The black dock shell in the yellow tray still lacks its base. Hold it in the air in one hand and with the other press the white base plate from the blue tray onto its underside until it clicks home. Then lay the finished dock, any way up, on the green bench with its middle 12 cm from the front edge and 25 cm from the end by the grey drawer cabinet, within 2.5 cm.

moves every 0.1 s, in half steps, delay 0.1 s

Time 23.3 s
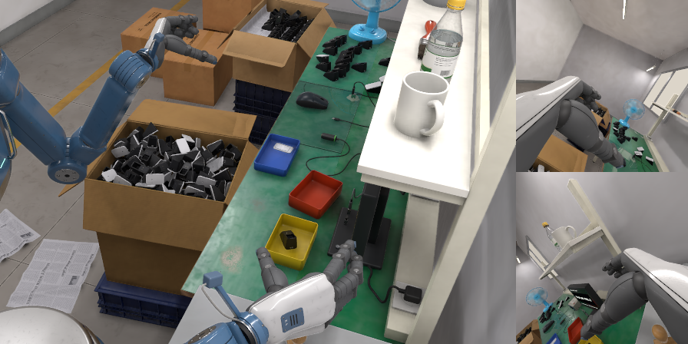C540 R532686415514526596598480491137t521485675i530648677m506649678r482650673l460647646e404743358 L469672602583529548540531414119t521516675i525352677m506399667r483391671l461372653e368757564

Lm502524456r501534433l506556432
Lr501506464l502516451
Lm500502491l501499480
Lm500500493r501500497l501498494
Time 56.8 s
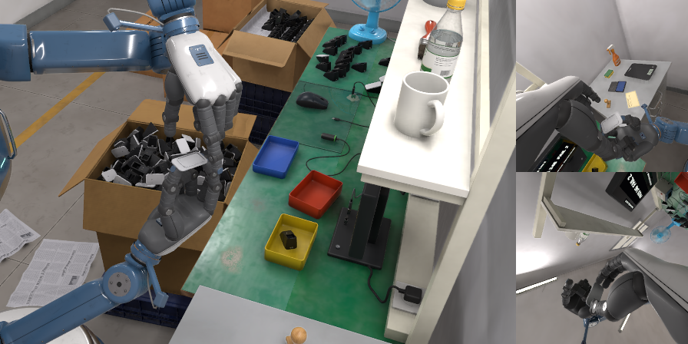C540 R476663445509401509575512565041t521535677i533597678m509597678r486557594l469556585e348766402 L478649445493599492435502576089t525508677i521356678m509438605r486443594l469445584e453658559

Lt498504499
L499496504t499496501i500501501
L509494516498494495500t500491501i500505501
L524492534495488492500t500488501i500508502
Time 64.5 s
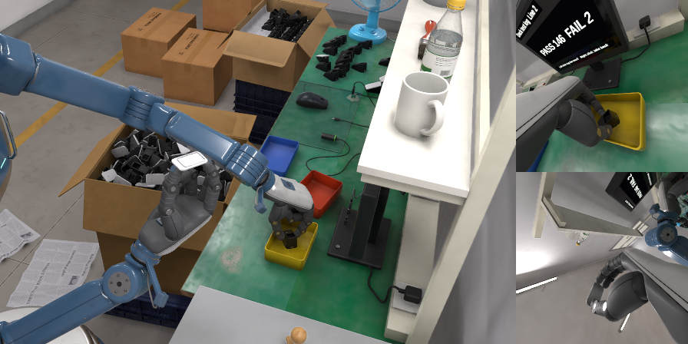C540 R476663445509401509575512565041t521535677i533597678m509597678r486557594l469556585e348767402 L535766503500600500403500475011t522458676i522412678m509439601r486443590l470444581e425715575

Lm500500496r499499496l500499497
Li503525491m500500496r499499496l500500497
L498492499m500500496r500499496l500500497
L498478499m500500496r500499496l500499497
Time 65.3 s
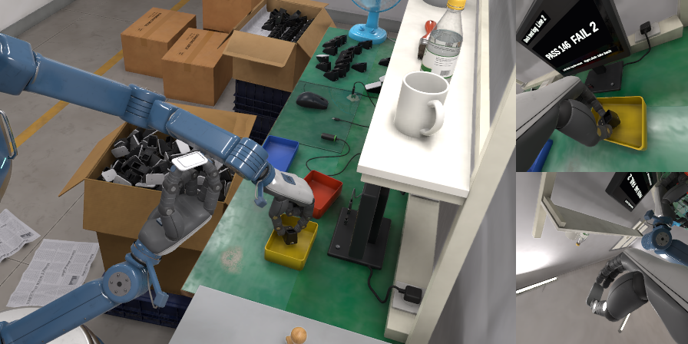C540 R477663445509401509575512565041t521535677i533597678m509597678r486557594l469556585e348767402 L535760503500600500403500475011t522457677i522413678m509438591r486441581l469441573e426713576

L489386490499508497500e523456513
L481384482499512496500e519458513
L473386475499516496500e516464510
L469386469498520493500e516464510
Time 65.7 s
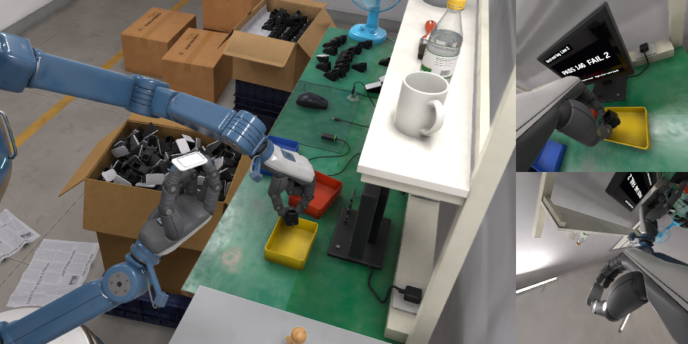C540 R476663445509401509575512565041t521535677i533597678m509597678r486557594l469556585e348767402 L533739501503600499402502481012t522458677i522413678m510436589r485440580l469440572e429705579

L467390469498520493500e516464510
L467390469498520493500
L467388467498520493500
L465388466498522495500
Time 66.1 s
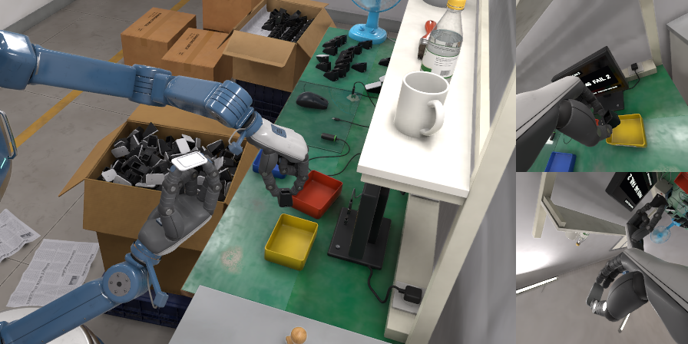C540 R476663445508401509575512565041t521535677i533597678m509597678r486557594l469556585e348767402 L528717495508600498401508494012t522458677i522413678m510436589r485440579l469440572e432698582

L465390466498522495500
L467388467498520493500e522452499
L467390467498520493500
L467388469498520493500
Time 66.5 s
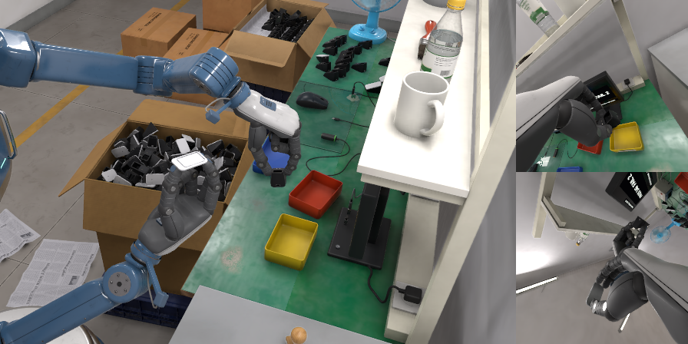C540 R476663445509401509575512565041t521535677i533597678m509597678r486557594l469556585e348767402 L521696489513599496401513508012t522458677i522413678m510436589r485440579l469440572e435690582

L465390468496520492500
L465390466496520492500
L467390467498520493500
L467390467498520493500
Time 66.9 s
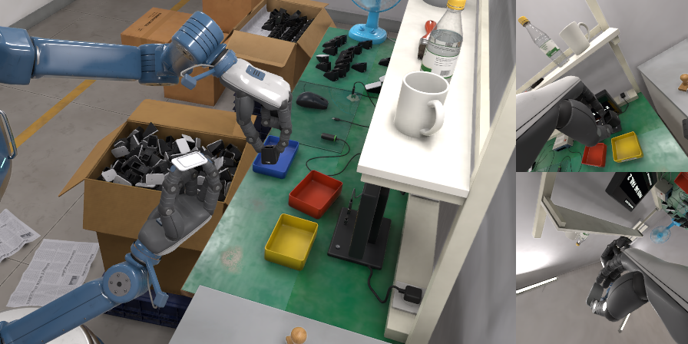C540 R476663445509401509575512565041t521535677i533597678m509597678r486557594l469556585e348766402 L515674482518598492404519521012t522458677i522413678m510436589r485440579l469440572e439681581

L465390468498520493500
L463392467498522493500e521444484
L459398460499524496500
L453408449500526500500
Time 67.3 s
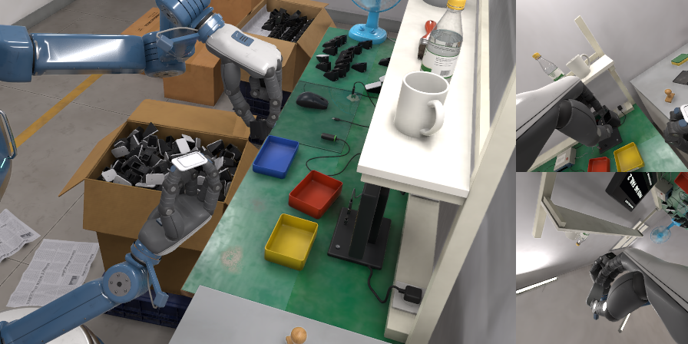C540 R477663445509401509575512565041t521535677i533597678m509597678r486557594l469556585e348766402 L509652476522597489409524534012t522458677i522413678m510436589r485440579l469440572e444670577

L442426437502530507500
L436446430505532515500t503476492
L432468424508532520500
L432484422509532522500e525464432
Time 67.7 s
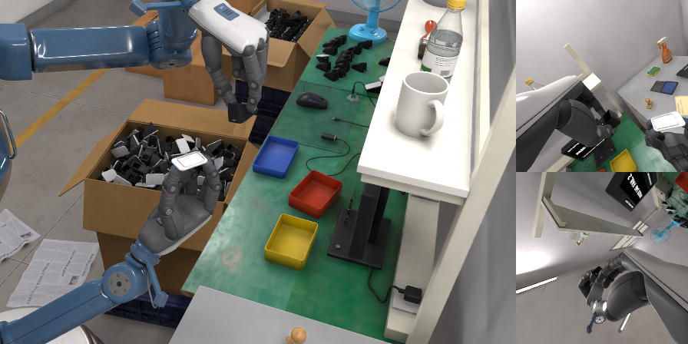C540 R476663445509401509575512565041t521535677i533597678m509597678r486557594l469556585e348767402 L498637464516598487417520552011t522458677i522413678m510436589r485440579l469440572e450659568

L432496422510532525500e517452453
L432502422510530525500e516454450
L442516437508524520500e513484454
L462538459503514514500e506520470
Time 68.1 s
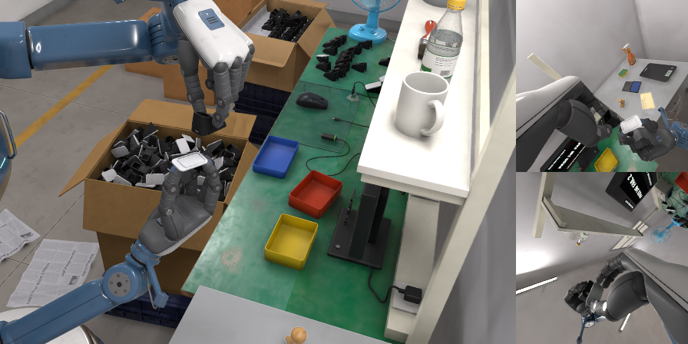C540 R477663445509401509575512565041t521535677i533597678m509597678r486557594l469556585e348766402 L484636449497600493429503570011t522457676i522412678m510436589r485440579l469440572e454649557

Re506500500 L480550484500506506500
L490544498
L495530502
hold
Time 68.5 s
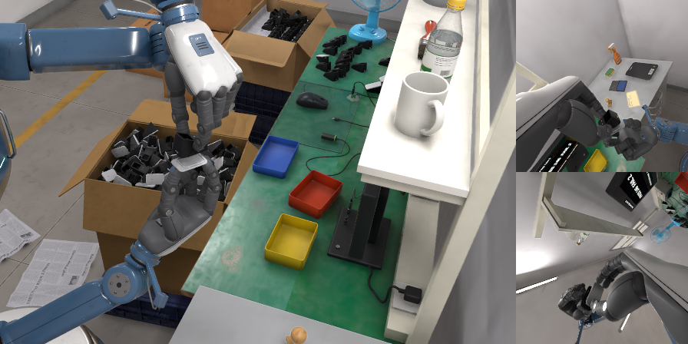C540 R477664445509401509575512565041t521535677i533597678m509597678r486557594l469556585e348767402 L478644443491600495434498575011t522457676i522412678m510436589r485440579l469440572e454654553

hold
hold
hold
hold
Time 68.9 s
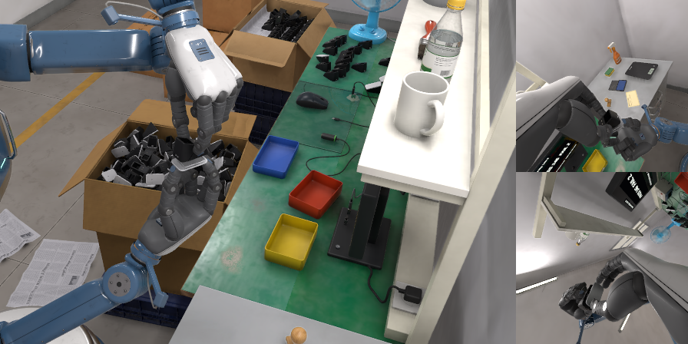C540 R476663445509401509575512565041t521535677i533597678m509597678r486557594l469556585e348766402 L478645443491599495434498575011t522457676i522412678m510436589r485440579l469440572e454655554

L497504501501500503500
L496510501503502503500
L496512501503502503500
L496508501503502503500
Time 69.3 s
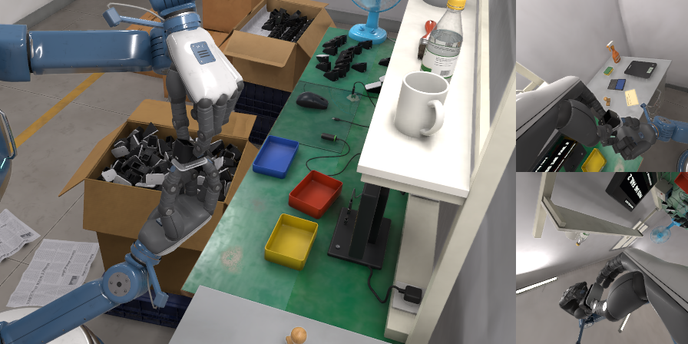C540 R477663445509401509575512565041t521535677i533597678m509597678r486557594l469556585e348767402 L478647443490599496434496575011t522457676i522412678m510436589r485440579l469440572e454656554

L496504501
hold
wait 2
L498500499
L498502499
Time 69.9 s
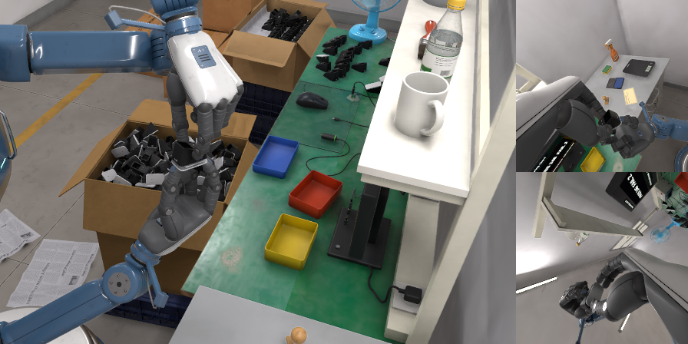C540 R476663445509401509575512565041t521535677i533597678m509597678r486557594l469556585e348767402 L477648443488599497435494575011t522457676i522412678m510436589r485440579l469440572e454656553

L498504499501500503500
L497506501
hold
hold
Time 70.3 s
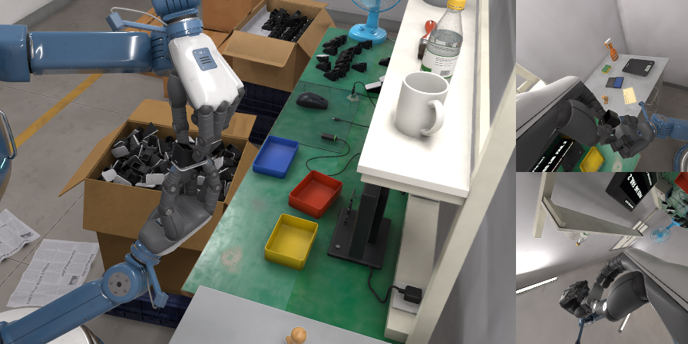C540 R476663445509401509575512565041t521535677i533597678m509597678r486557594l469556585e348766402 L478649443487599498435493575011t522457676i522412678m510436589r485440579l469440572e454657553

hold
L497500501
L496504499
L496510499
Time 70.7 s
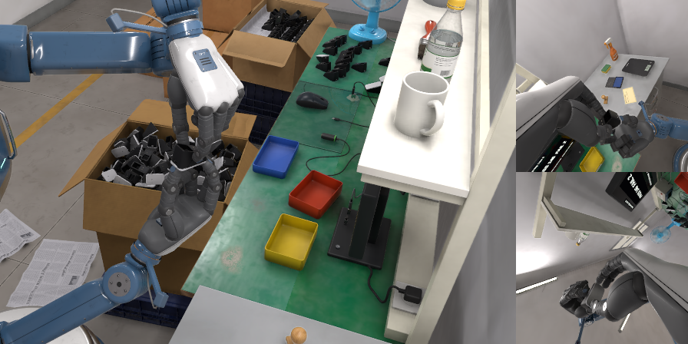C540 R476663445509401509575512565041t521535677i533597678m509598678r486557594l469556585e348766402 L478649443487599498435493575011t522457676i522412678m510436589r485440579l469440572e454657553

Rt500501500 L496514501
L496516501
Rt501501500 L494518500
Ri500501500 L494518500
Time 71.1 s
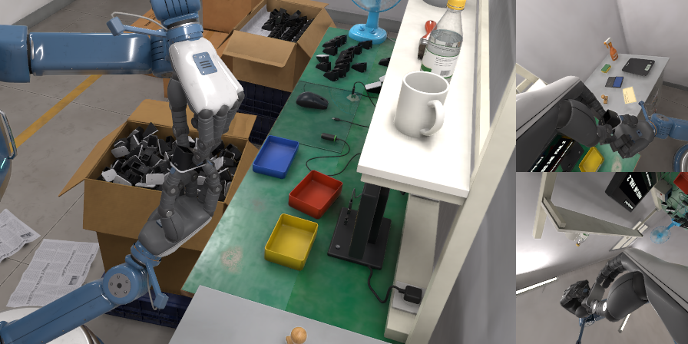C540 R477664445509401509575512565041t521535677i533596678m509597678r486557594l469556585e347766402 L478651443487599497435494575011t522457676i522413678m510436589r485440579l469440572e454658554

Rt501502500 L494520500
L494522500
Ri501502500 L494522500
Rt501503500 L494522498
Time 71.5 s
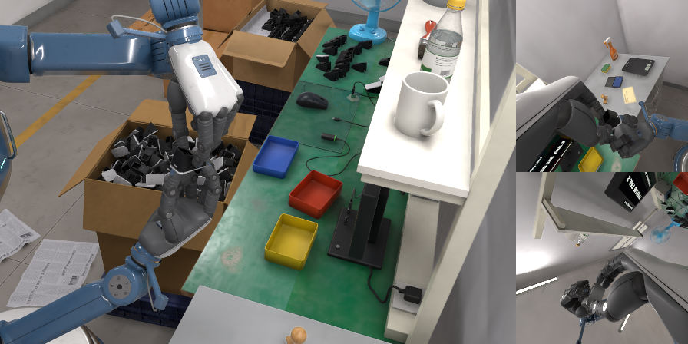C540 R476665445509401509575512565041t521534677i533596678m509597678r486557594l469556585e347766403 L477652443487599497435494575011t522457676i522412678m510436589r485440579l469440572e454660554

hold
Rt502504500
L494518500
R497478501500500500500
Rt502505499i500502501
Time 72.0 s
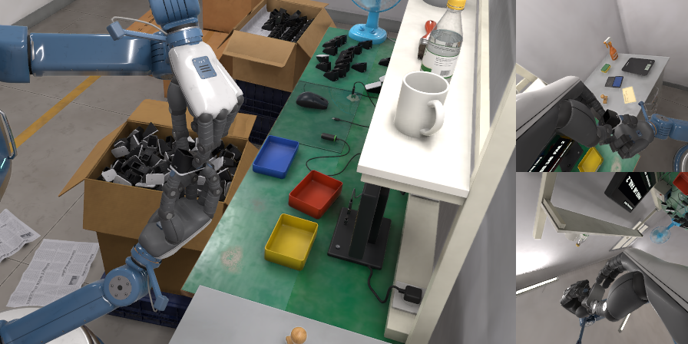C540 R476666445509401509575512565041t521534677i534597678m509597677r486557594l469556585e346766404 L477653443487599497435494575011t522457676i522412678m510436589r485440579l469440572e454660554

L494522500
Ri500502501m500501501 L494528500
L492530499
L492530499
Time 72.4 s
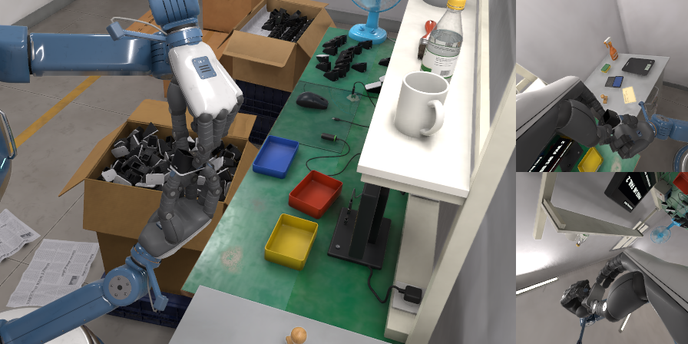C540 R476666445509401508575512565041t521535677i534597678m509597677r486557594l469556585e346766404 L477653443487599497434494575011t522457676i522412678m510436589r485440579l469440572e454660554

Rt502506500 L492530499
Rm500501502 L492532499
L492532499
L492532499
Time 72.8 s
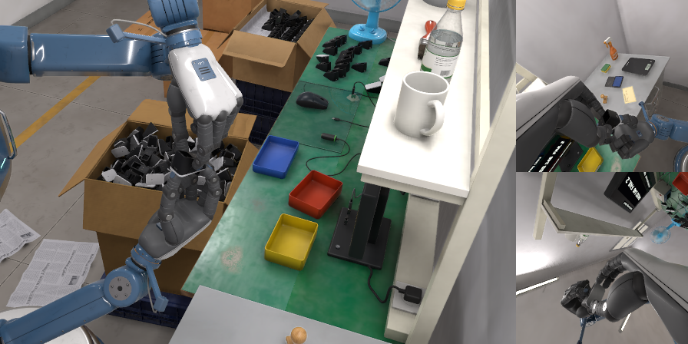C540 R476667445509401508575512565041t521534677i534597678m509597677r486557594l469556585e346766405 L477654443488599497434494575011t522457676i522412678m510436589r485440579l469440572e454661555

Rt502507499m501502502 L492534499
hold
hold
Rt502507499
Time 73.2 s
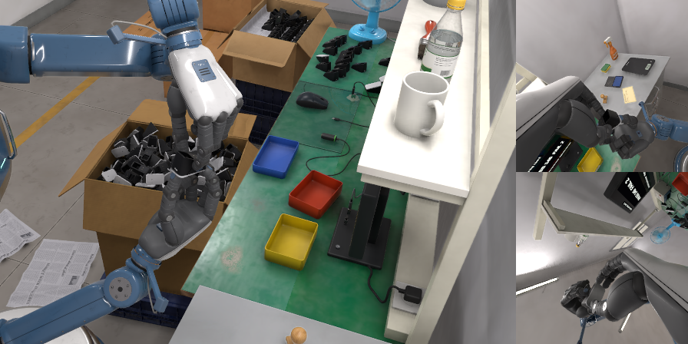C540 R476667445509401508575512565041t521535677i534597678m509597677r486557594l469556585e345766405 L477654443488599497434494575011t522457676i522412678m510436589r485440579l469440572e454661555

Rt502508499
Rm500502503
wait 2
Ri500502500 L492524499
L492516499
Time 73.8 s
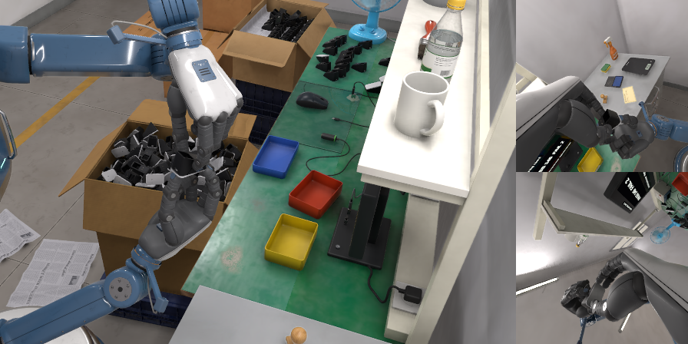C540 R476667445509401508575512565041t521535677i534597678m509597678r486557594l469556585e345766405 L477654443488599497434494575011t522457676i522412678m510436589r485440579l469440572e454661555

Rt503508498 L494506498
L496502499
L496498499
Rt502507499i500499500 L496498501
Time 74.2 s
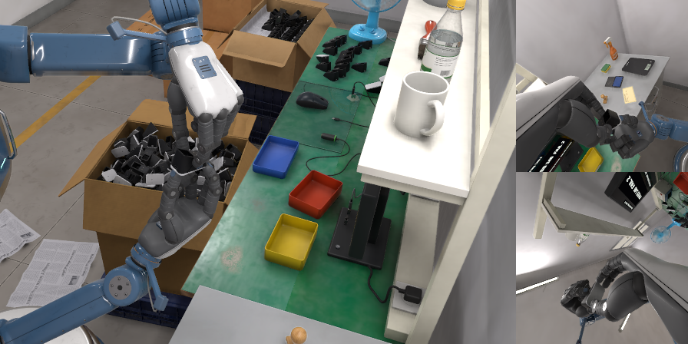C540 R476665445508401508575512565042t522536676i534599678m509598679r486557594l469556585e346766404 L477652443487599497434494575011t522457676i522412678m510436589r485440579l469440572e454660554

Rm501500500 L496498501
Rt500501501i500498500 L496500501
Rt500499501
Rt499497501
